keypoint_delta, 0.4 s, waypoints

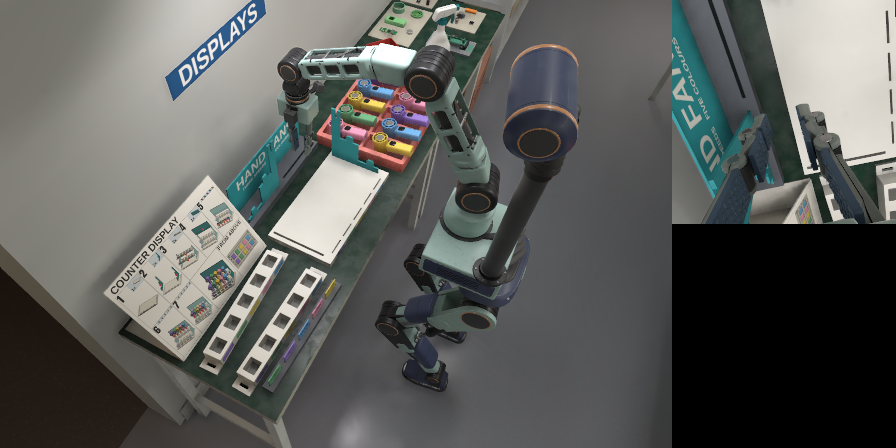R -104 1053 1044, 0 100 1, 89 0 -46, 30. Base. Camera 1266, 0 81 59, 100 0 0

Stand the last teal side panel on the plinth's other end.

R411450460499500499499500499 B500500500
